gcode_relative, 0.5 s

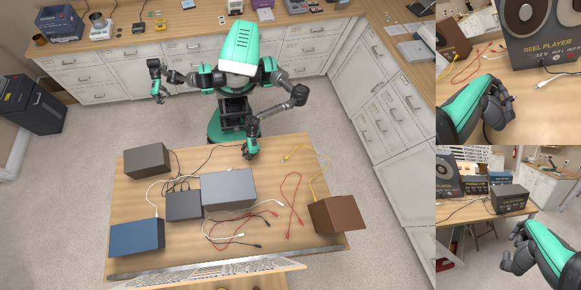R 254 -461 155, 28 39 -87, 82 -58 0, 14, tips 17 26 107, 17 67 108, 6 44 74, -10 41 66, -21 39 59. L 635 -32 51, 10 -36 -93, -95 -31 2, 1, tips 18 -35 106, 19 -56 108, 6 -45 63, -10 -43 56, -22 -42 51. Base. Camera 1047 -177 1110, -43 0 -90, 11 99 -5

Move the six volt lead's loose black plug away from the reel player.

T1 G91 G1 X0.0 Y0.0 Z0.0 A0.0 B0.0 C0.0 S14.8
T2 G91 G1 X-34.0 Y57.0 Z-7.7 A-0.6 B-0.1 C19.9 S0.0
T2 M100 (thumb) 1.3 -6.3 -3.2
T2 M100 (index) 2.0 5.2 -3.2
